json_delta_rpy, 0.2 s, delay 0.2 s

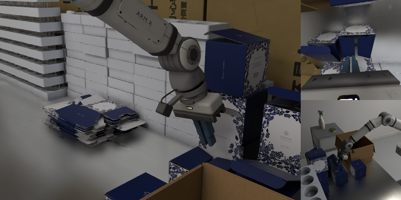R 810 -117 202, 35 -13 -93, 0 99 -14, 6. Camera 219 -519 530, 67 67 -31, 71 -71 0

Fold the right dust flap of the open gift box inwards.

{"arm": {"position": {"x": -18.9, "y": 4.3, "z": 21.4}, "rotation": {"roll": 2.3, "pitch": 0.2, "yaw": 0.0}, "grip": 0.54}}
